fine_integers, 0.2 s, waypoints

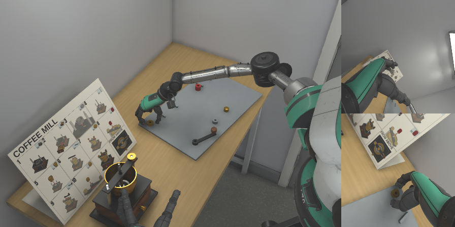R 544 -549 32, 1 0 -100, 100 0 1, 42, tips 15 19 125, 24 76 126, 6 76 125, -10 40 66, -21 39 59. L 499 56 396, -4 -98 17, -99 6 12, 96, tips 15 12 123, 21 -106 124, 4 -106 125, -13 -107 122, -28 -104 102. Base. Camera 448 534 1096, 1 -73 -69, -100 -1 0
54393,-54931,3229,22191,22134,31,4242,1507,1852,12491,2353,7606,12577,639,7583,12548,-983,4040,6620,-2144,3934,5916,49852,5619,39603,10989,-10211,11575,9600,1506,1197,12309,2111,-10563,12425,398,-10617,12531,-1255,-10692,12153,-2811,-10437,10222,0,0,0

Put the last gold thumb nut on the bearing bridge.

54311,-54941,2487,22184,22124,23,4271,1519,1829,12492,2351,7611,12574,636,7631,12543,-985,4044,6635,-2122,3936,5918,49880,5644,39591,10987,-10211,11576,9600,1503,1196,12310,2112,-10563,12425,399,-10616,12531,-1257,-10692,12153,-2813,-10437,10222,-5,1,-2
